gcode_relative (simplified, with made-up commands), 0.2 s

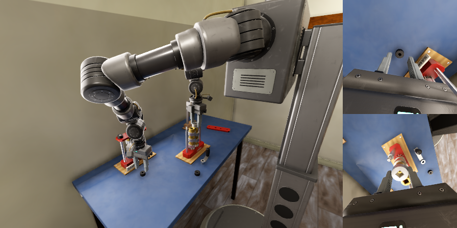R 342 20 178, 0 0 -100, -96 26 0, 42. L 437 349 46, 0 0 -100, 97 26 0, 44. Base. Camera -82 706 553, 61 -70 -37, -76 -64 -5

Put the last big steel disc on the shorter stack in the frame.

T1 G91 G1 X0.1 Y0.6 Z-8.6 A0.0 B0.0 C0.0 S31.7
